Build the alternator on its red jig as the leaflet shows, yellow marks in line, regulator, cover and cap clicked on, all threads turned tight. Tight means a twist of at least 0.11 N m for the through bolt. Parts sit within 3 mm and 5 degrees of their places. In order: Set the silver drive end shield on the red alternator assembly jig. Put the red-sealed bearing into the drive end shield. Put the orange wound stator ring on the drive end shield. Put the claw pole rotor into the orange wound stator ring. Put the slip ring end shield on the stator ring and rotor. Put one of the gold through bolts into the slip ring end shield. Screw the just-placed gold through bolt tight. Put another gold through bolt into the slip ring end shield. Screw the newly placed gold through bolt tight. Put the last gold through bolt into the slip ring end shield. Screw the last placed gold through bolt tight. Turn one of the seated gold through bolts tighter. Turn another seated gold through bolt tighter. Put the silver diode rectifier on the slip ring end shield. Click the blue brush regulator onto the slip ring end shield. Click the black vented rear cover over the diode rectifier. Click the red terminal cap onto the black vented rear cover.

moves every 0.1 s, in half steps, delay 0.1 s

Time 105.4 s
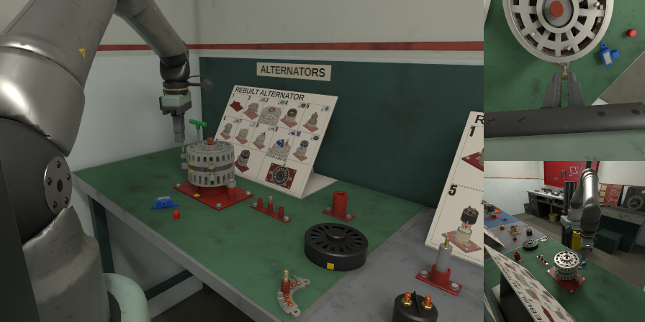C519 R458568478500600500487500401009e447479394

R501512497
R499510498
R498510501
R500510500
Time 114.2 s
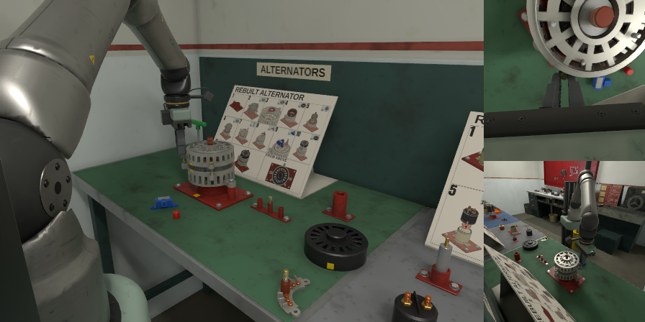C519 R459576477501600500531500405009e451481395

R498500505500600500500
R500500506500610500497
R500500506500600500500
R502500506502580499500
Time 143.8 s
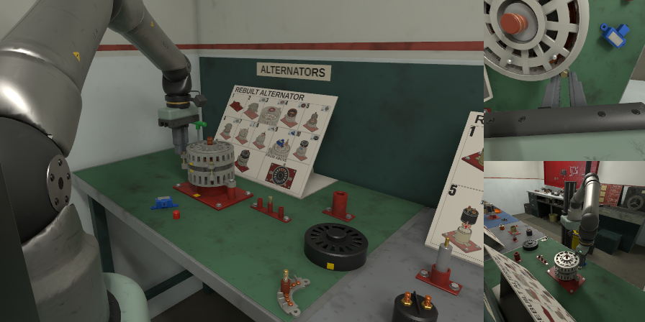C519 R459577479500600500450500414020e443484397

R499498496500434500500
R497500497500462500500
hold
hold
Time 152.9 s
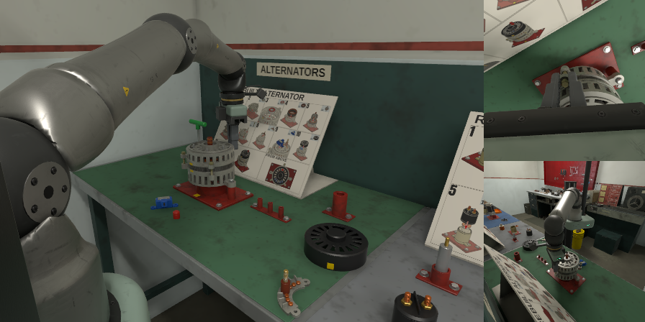C519 R494576490500600500543500410012e471504404

R498500505500394500500
R495500504500394500500
R495498504500410500493
R500498500500484500500
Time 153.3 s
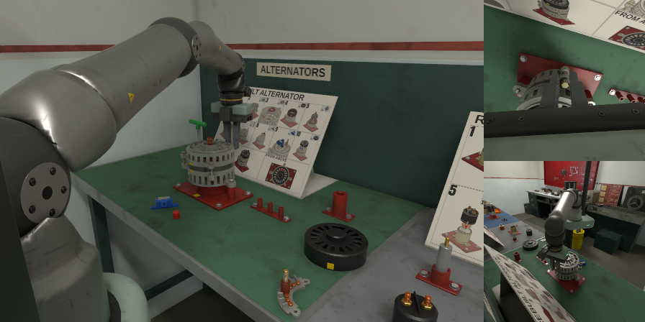C519 R494576491500600500594500466015e472506404

R504500499500564500500
R505500496500602500500
R504500494500612500497
R504500494500610500500
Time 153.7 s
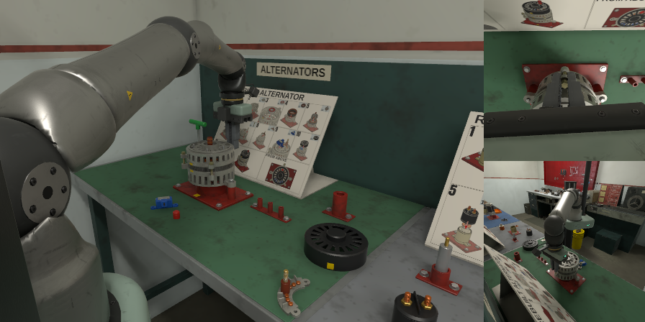C519 R495576490500600500568500427009e472505404

R502500495500590500503
R499500498500514500500
R499500503500436500503
R498500505500400500500
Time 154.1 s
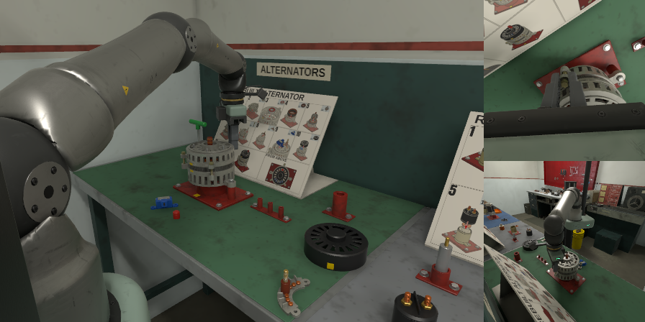C519 R495576490500600500548501412015e471504403

R496500506500390500500
R493500505500390500500
R494500502500410500493
R500500500500486500500
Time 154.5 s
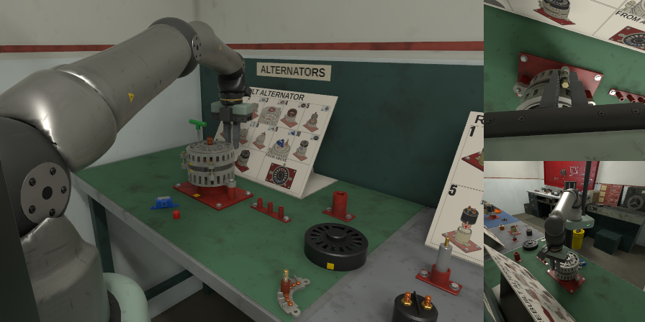C519 R494576491499600500594501466015e473506404

R504500499500564500500
R505500496499600498500
R505500496499612498497
R504500494500610500500
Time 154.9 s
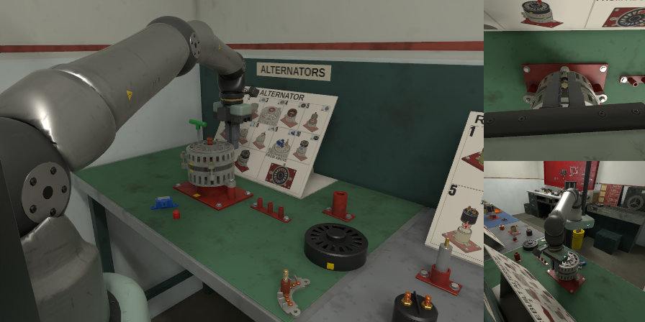C519 R494576490500600500568500427009e472505404

R502500495500588500503
R501500497500514500500
R499500503500438500504
R498500505500400500500
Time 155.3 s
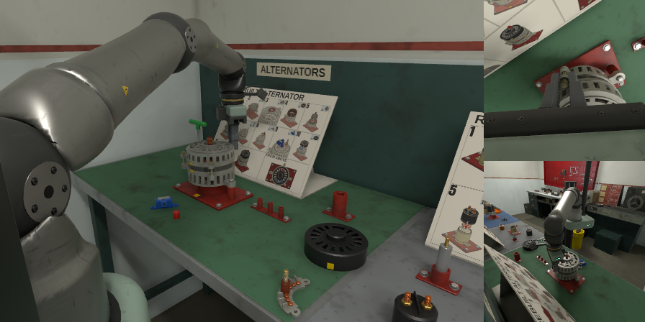C519 R495576490500600500539500408015e470504403

R496500506500388500500
R495500504500390500500
R494500502500410500493
R498500501500484500500
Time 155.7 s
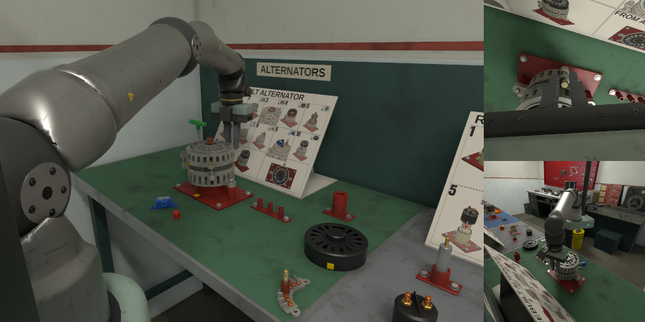C519 R494576491500600500596500472010e473506404

R504498499500564500500
R506498498500602500500
R505498496500612500497
R504498494499608498500
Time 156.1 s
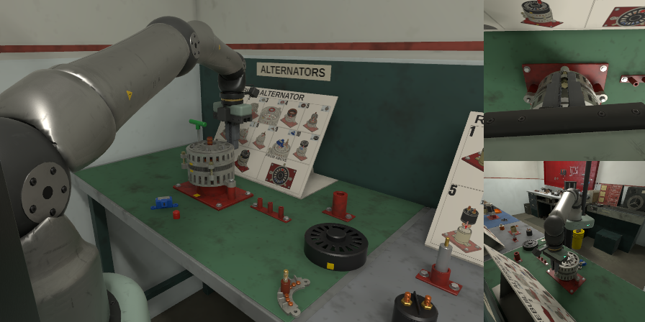C519 R494577490499600500568501426009e472505404

R504498494500588500503
R502498499500516500500
R499498503500438500504
R495502504498398501500
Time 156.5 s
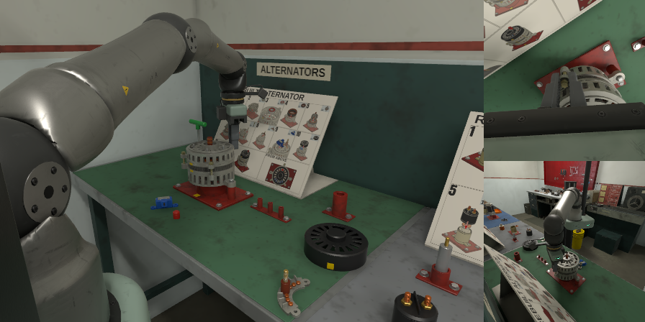C519 R495576490500600500548500412015e471504404

R495502504500388500500
R495502504500392500500
R495498504500410500493
R500500500500484500500
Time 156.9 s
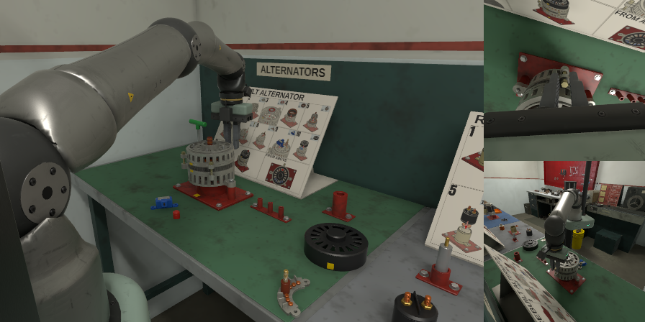C519 R494576491500600500594500466015e472506404

R503502497500564500500
R505502496500602500500
R504500494500612500497
R504500494497610499500
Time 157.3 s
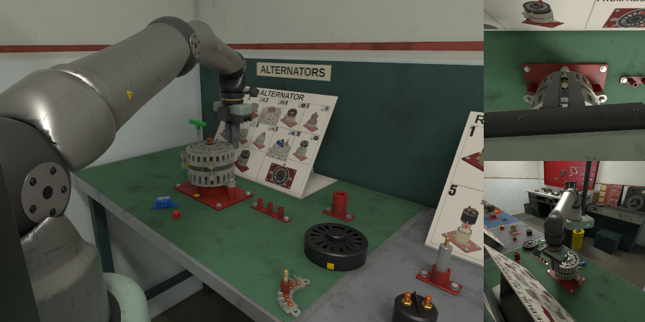C519 R495576490499600500568501427009e472505404

R502500493498590501503
R501500497500516500500
R499500503500438500503
R498502505500400500500
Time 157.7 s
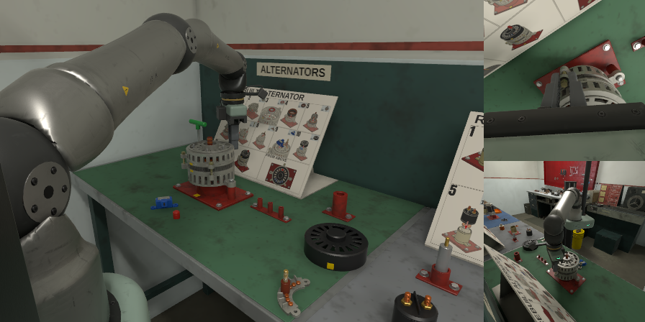C519 R495576490500600500539500408015e471504404

R496500506500388500500
R495500504500390500500
R494500502500410500493
R498500501500486500500
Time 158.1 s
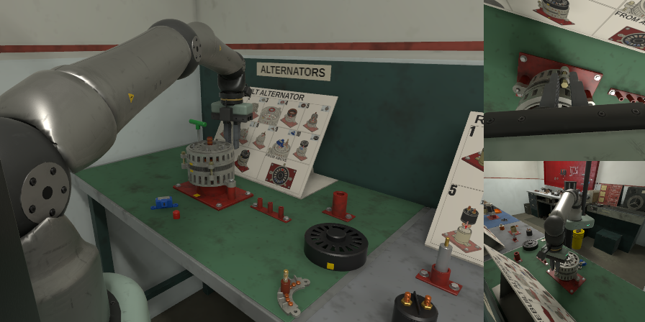C519 R494576491499600500594500466015e472506404

R504500499500564500500
R505500496500602500500
R505500496500612500497
R504500494499608498500
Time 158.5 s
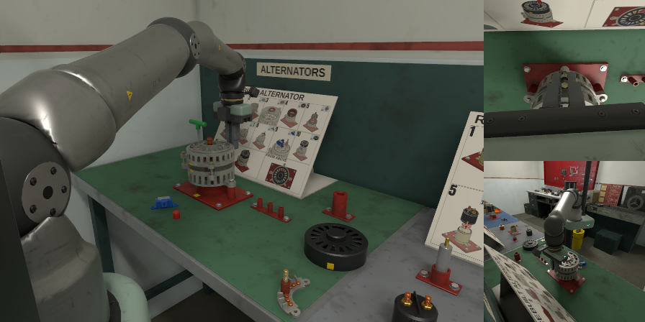C519 R494576490499600500568500426009e472506404

R504500494499588498503
R501500497500514500500
R499500503500438500506
R496500506500400500500
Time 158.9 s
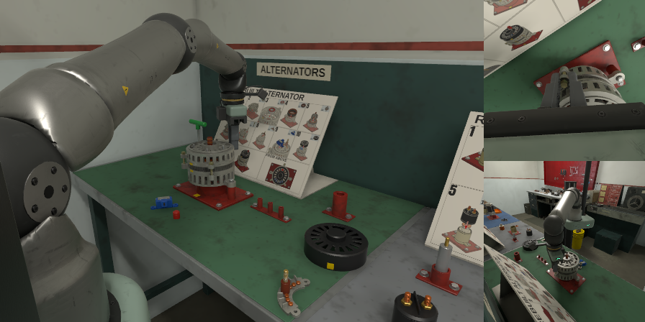C519 R495576490500600500540500408015e470504404

R496500506500388500500
R495500504500390500500
R494500502500410500493
R498500501500486500500
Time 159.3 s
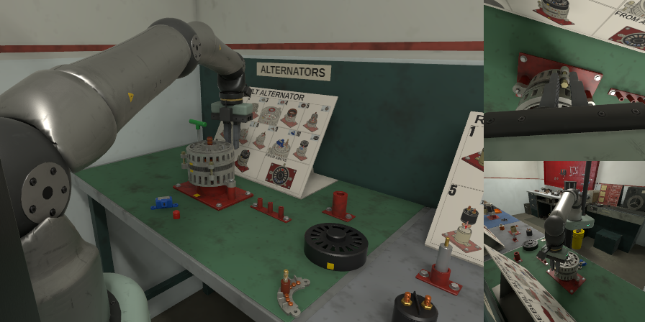C519 R494576491500600500594500466015e472506404

R504500499500564500500
R505500496500602500500
R507498495500610500500
R504498494500598500497e500492500
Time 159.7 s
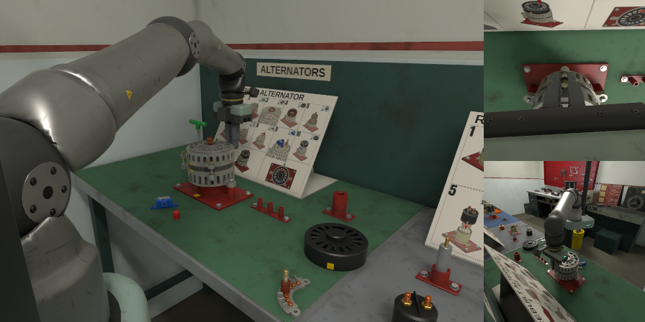C519 R494576490499600500568500426009e472505404

R504498494499578498500
R503498497500546500500
hold
hold
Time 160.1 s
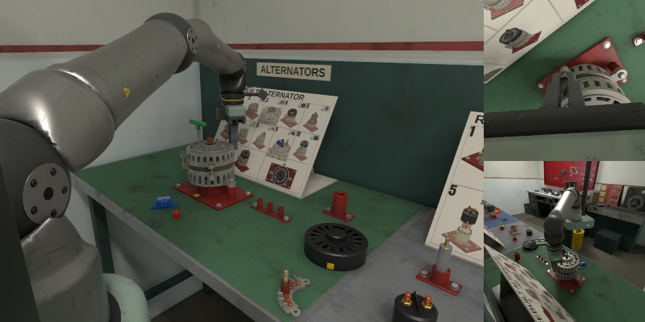C519 R495577490499600500526501403009e471504403

R501498502499466498503
R499498503499430498506
R497500503500406500500
R495502504500394500500
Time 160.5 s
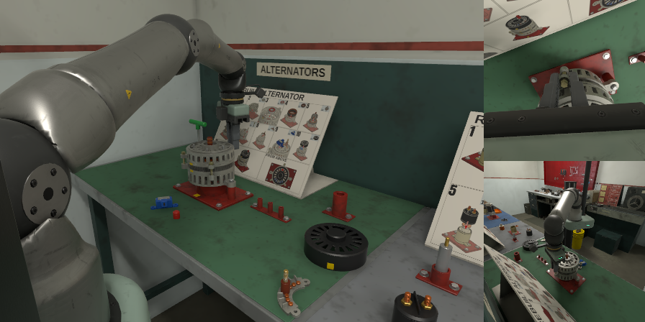C519 R495576490500600500566500425015e472505403

R493502505500394500500
R494500502500410500493
R500500500500484500500
R504498499500562500500
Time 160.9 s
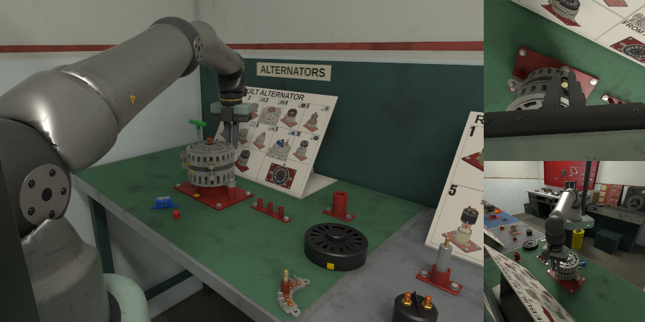C519 R494577491500600500596500472010e473505403

R506498498500602500500
R507498495500612500497
R504498494500608500500
R504498494500590500503
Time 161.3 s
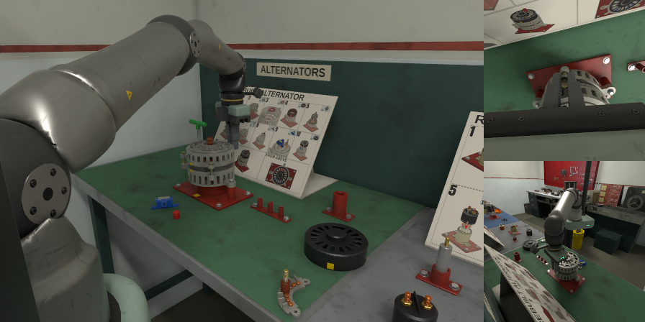C519 R495577490500600500551500414009e472505403

R502498499500516500500
R499500503498436501503
R497502503498398501500
R496502506500388500500
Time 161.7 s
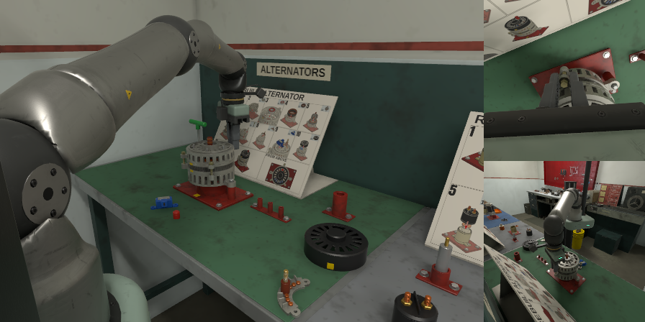C519 R495576490499600500557500418015e472505403

R493498505502392499500
R494500502500412500493
R500500500500484500500
R504500499500562500500
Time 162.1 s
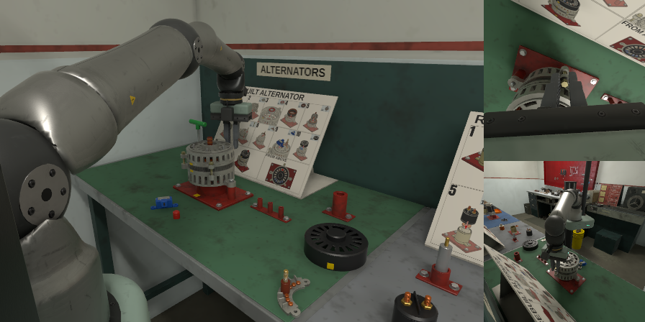C519 R494576491500600500596500472010e473506404

R505500496500602500500
R505500496500614500500
R504500494500610500497
R504500494499588498500
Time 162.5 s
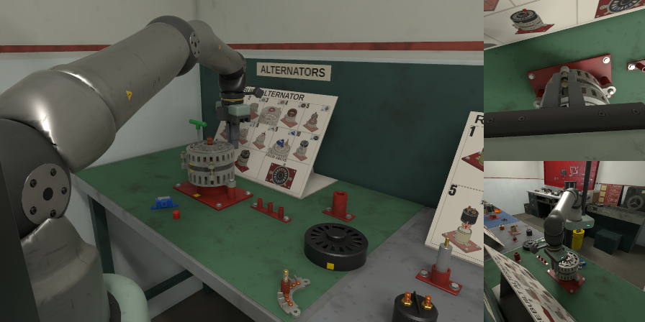C519 R495576490499600500541501409009e471504403

R501500497499514498503
R499500503500436500506
R498500505498398501500
R496502506500388500500
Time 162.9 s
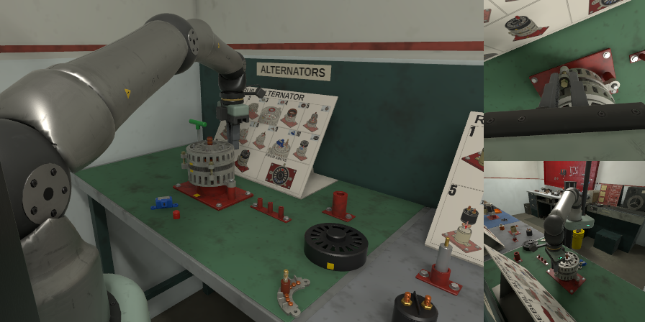C519 R495576490500600500557500418015e471504403

R493500505500392500500
R494498502500412500493
R500500500500486500500
R504502499500562500500
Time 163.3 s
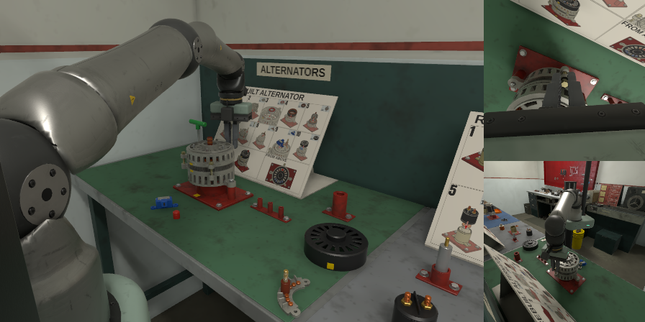C519 R494576491500600500596500472009e473506404

R505502496500600500500
R504502494500612500497
R504502494500610500500
R504502494498590501503
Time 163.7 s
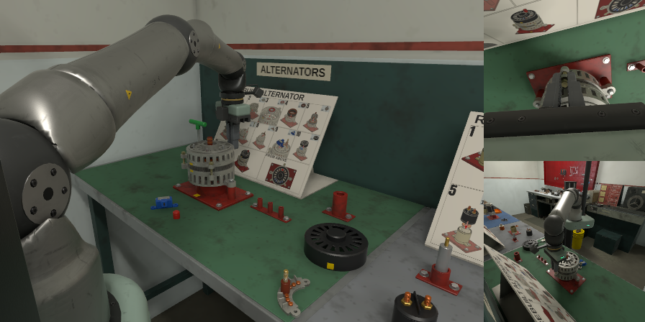C519 R495576490500600500551501414009e472505403

R501502497498514501500
R499500503500436500503
R496498506502400499500
R496500506500388500500
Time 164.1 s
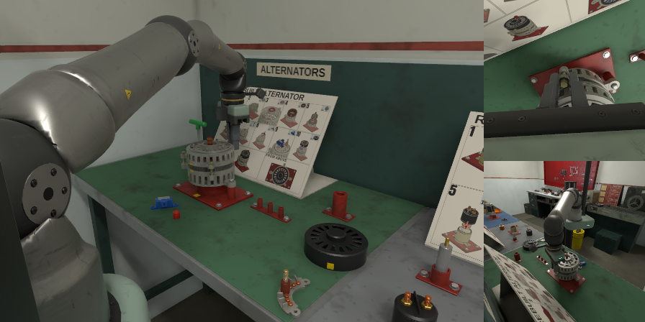C519 R495576490499600500557500418015e472505404

R493500505500390500500
R495500504500412500493
R500498500500486500500
R504500499500562500500
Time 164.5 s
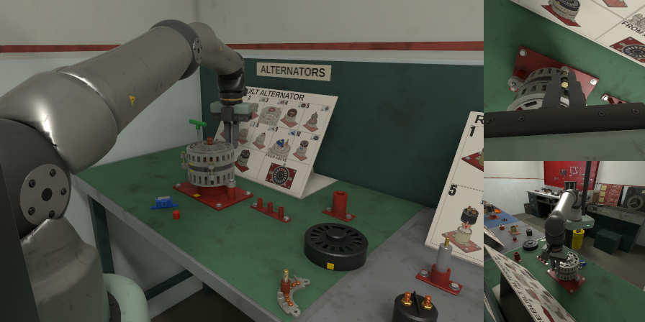C519 R494576491500600500596500472010e473507404

R505500496500602500500
R504500494500612500497
R504500494499608498500
R502500495499590498503
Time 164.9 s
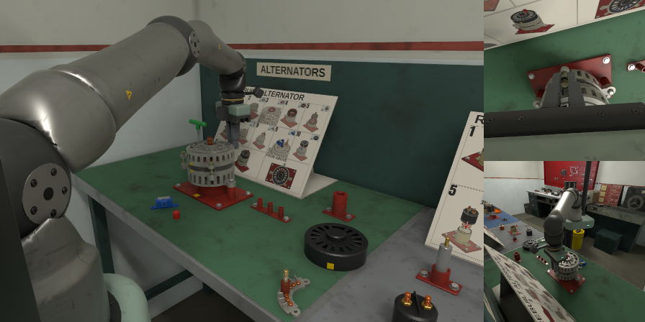C519 R495576490500600500542500409009e471505404

R501500497500516500500
R499500503500436500504
R498500505500398500500
R496502506500388500500
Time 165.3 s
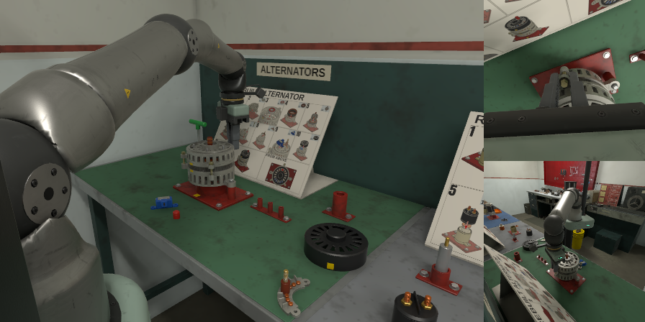C519 R495576490500600500557500418015e471504403

R495500504500392500500
R494500502500412500493
R498500501500486500500
R504500499500562500500
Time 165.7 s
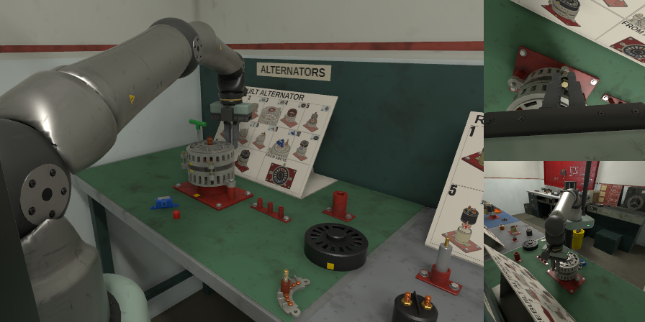C519 R494576491500600500596500472009e473506403

R505500496500600500500
R505500496500612500497
R504500494500610500500
R504500494500590500503
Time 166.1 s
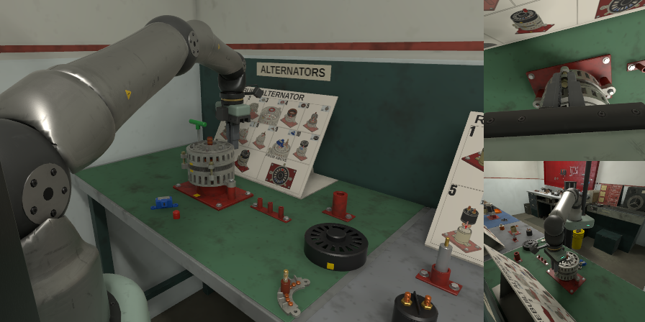C519 R495576490500600500551500414009e472505404

R501500497498514501500
R499500503498436501503
R498500505500400500500
R496500506502388499500
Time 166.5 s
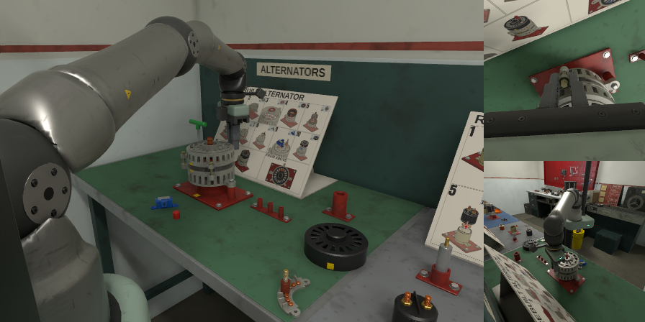C519 R495576490499600500557500418015e471505404

R493500505500390500500
R494500502500412500493
R500500500500486500500
R504498499500562500500
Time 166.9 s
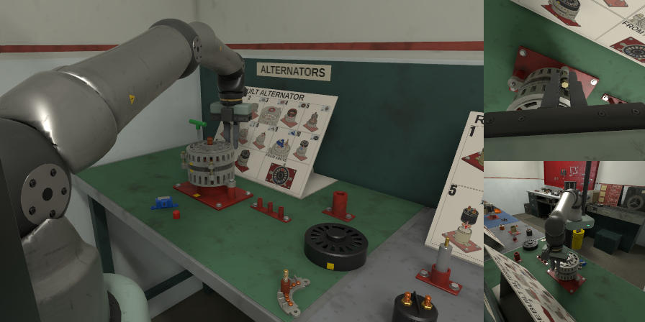C519 R494577491500600500596500472010e473506404

R505498496500602500500
R505498496500612500500
R504498494499608498497
R504498494499590498500
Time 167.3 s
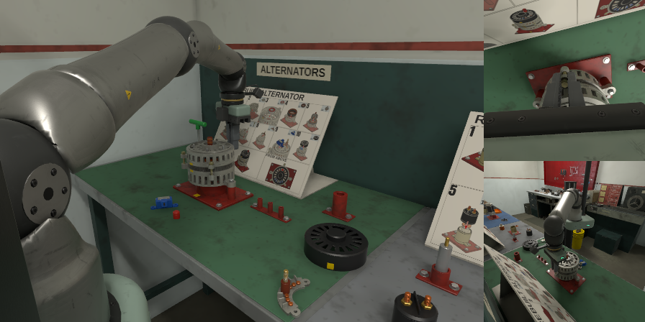C519 R495577490500600500551500414009e472505404

R501498497500516500503
R499498503500436500506
R498500505500398500500
R496502506500390500500
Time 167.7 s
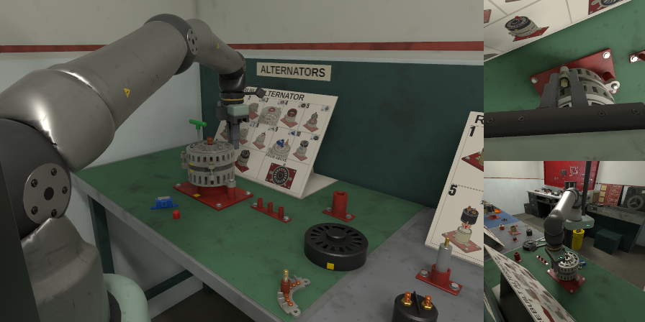C519 R495576490500600500565500424015e472505404

R495500504500400500500
R494500502500420500500
R496500501500456500500
R500500500500486500500
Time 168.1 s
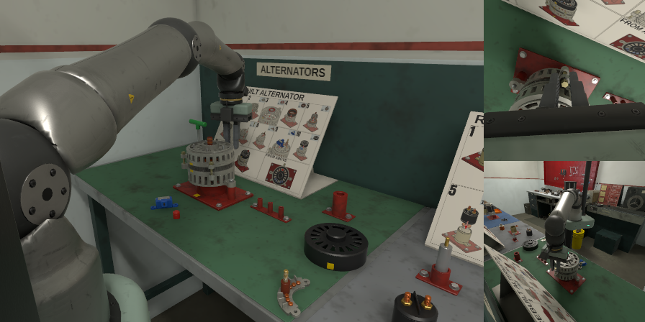C519 R494576491500600500596500472015e473506404

hold
hold
R502500499500534500493
R504500499500570500500
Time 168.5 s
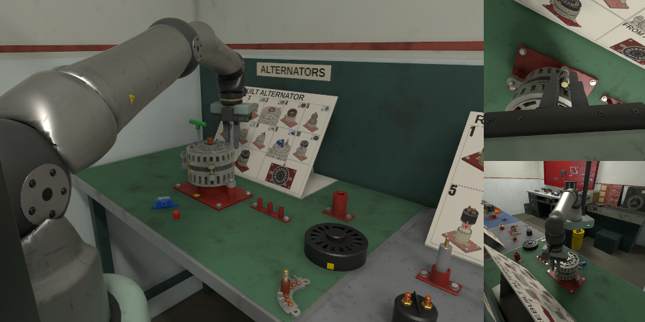C519 R494576491500600500596500471012e473506403

R505500496500594500500
R505500496500606500500
R504500494498606501497
R502500495498590501500
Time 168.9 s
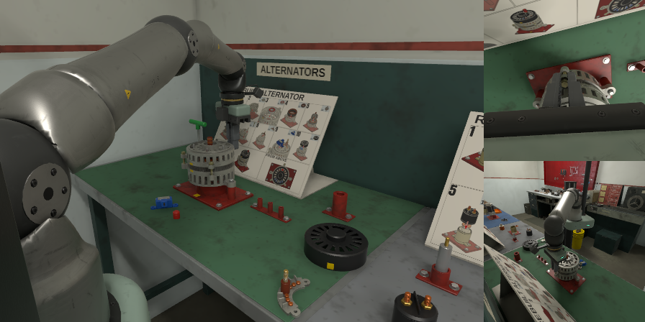C519 R495576490499600500542500409009e471505404

R501498497500516500503
R499498503500436500506
R498500505500398500500
R496502506500388500500
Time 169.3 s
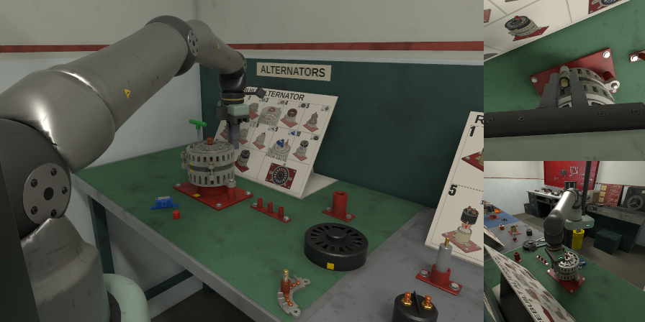C519 R495576490499600500557500418015e471505404

R495500504500392500500
R494500502500412500493
R498500501500484500500
R504500499500562500500
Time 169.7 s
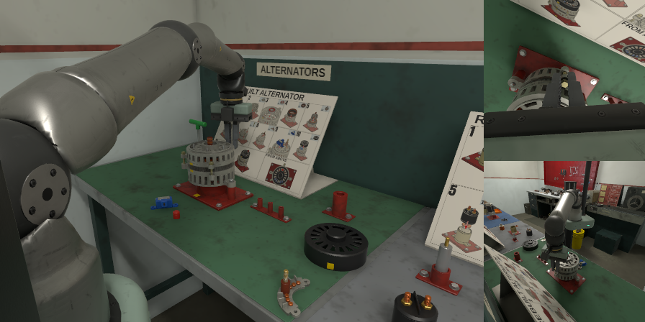C519 R494576491500600500595500468009e473507404

R505500496500602500500
R504500494500612500497
R504500494499608498500e496488495
R502500495499590498503
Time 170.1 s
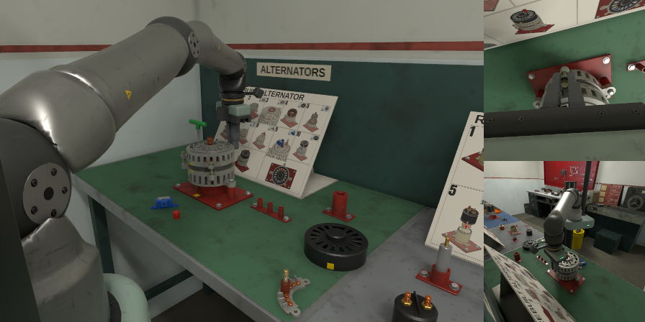C519 R495576490500600500551500414009e472505404

R501500497500516500500
R499500503500436500503
R498500505500398500500
R494500507500388500500
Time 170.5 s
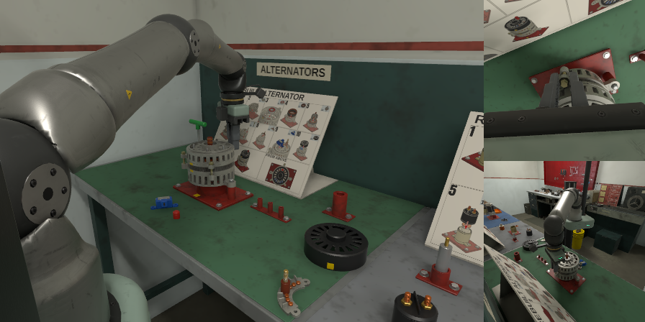C519 R495576490500600500557500418015e472504403

R493500505500392500500
R496500501500412500493
R500498500500486500500
R504498499500562500500
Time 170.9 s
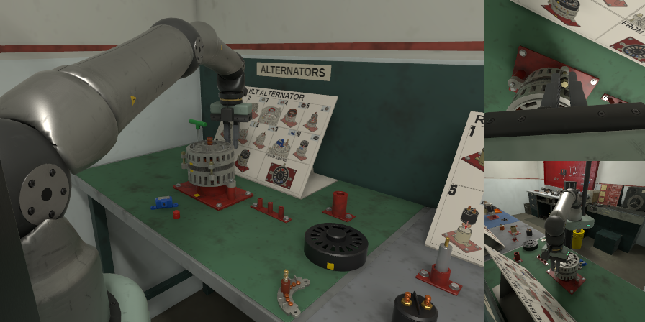C519 R494577491500600500596500472009e473506403

R505498496500600500500
R505498496500612500500
R504498494500608500497
R504498494500590500500
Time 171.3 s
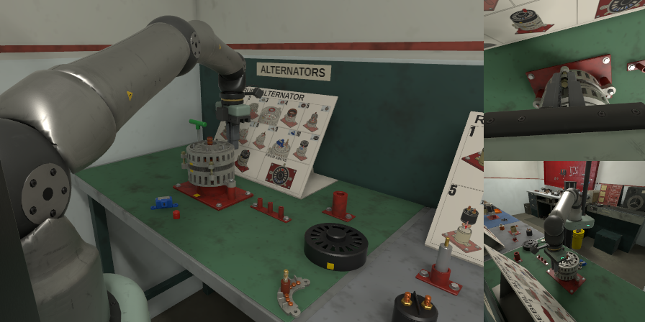C519 R495577490500600500551500414009e472505403

R501498497500516500503
R499498503500436500506
R498498505500398500500
R496502506500388500500
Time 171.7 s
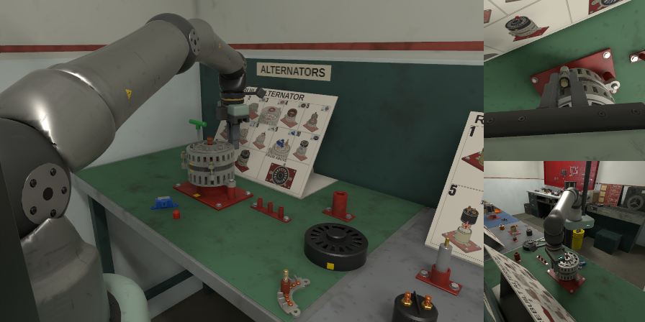C519 R495576490500600500557501418015e472504403

R493502505500392500500
R494500502499412498493
R500500500499486498500
R504500499500562500500
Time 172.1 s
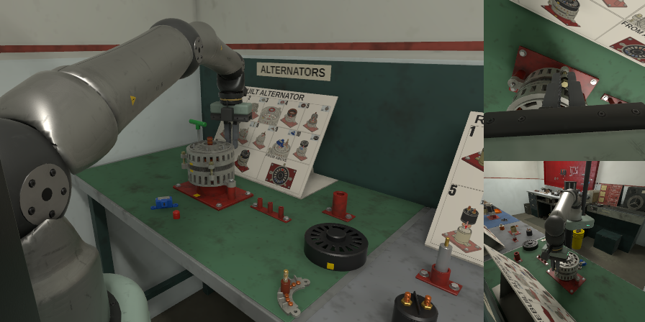C519 R494576491500600500594500467009e473506404

R505500496500600500500
R504500494500612500497
R504500494500610500500
R502500495500588500503
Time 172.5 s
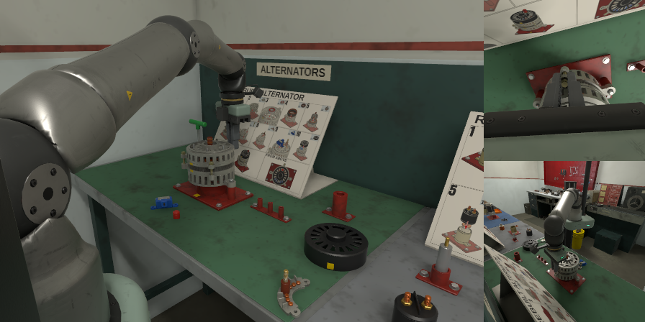C519 R495576490500600500551500414009e472505403

R501500497500514500500
R499500503500438500503
R498500505500400500500
R496500506500388500500
